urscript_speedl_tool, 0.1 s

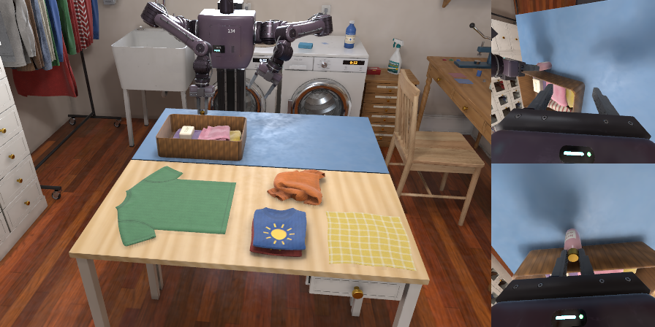R -198 777 1765, -3 98 -20, 100 1 -10, 21. L 59 670 1757, -50 87 4, 86 50 -9, 77. Base. Camera 870, 0 51 86, 100 0 0

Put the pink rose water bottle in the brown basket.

speedl(in_tool([-0.018, 0.004, -0.098, -0.06, -0.03, 0.01]), a=5) # right
rq_move(217) # right
speedl(in_tool([0.000, 0.000, 0.000, 0.00, 0.00, 0.00]), a=5) # left
rq_move(76) # left
set_base([0.000, 0.000, 0.00])
